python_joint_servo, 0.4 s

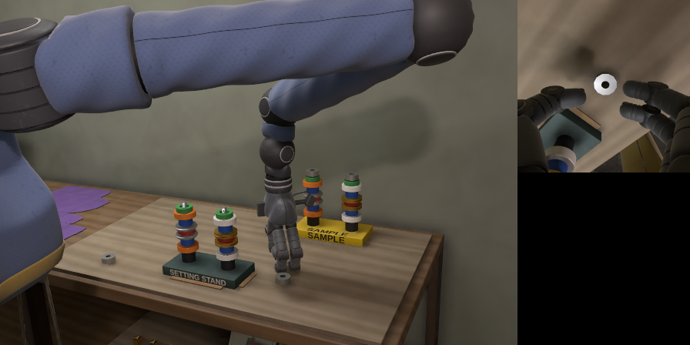R joints 105 65 -127 124 -67 -8 -70, 557 -413 59, -1 0 -100, -81 -59 1, 42, tips 0 -33 159, 15 32 160, -15 32 160. Torso joints 790. Base. Camera -483 -818 612, 88 38 -29, 38 -92 -5
arm.servo_j([1.827, 1.127, -2.214, 2.166, -1.173, -0.133, -1.220])
arm.gripper.move(0.042)
arm.move_thumb(0.000, -0.033, 0.159)
arm.move_index(0.015, 0.032, 0.160)
arm.move_middle(-0.015, 0.032, 0.160)
torso.move(0.790)
base.move(0.000, 0.000, 0.000)

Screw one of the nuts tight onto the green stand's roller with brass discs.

arm.servo_j([1.732, 1.127, -2.172, 2.136, -1.151, -0.178, -1.247])
arm.gripper.move(0.028)
arm.move_thumb(0.000, -0.028, 0.159)
arm.move_index(0.015, 0.025, 0.160)
arm.move_middle(-0.015, 0.025, 0.160)
torso.move(0.785)
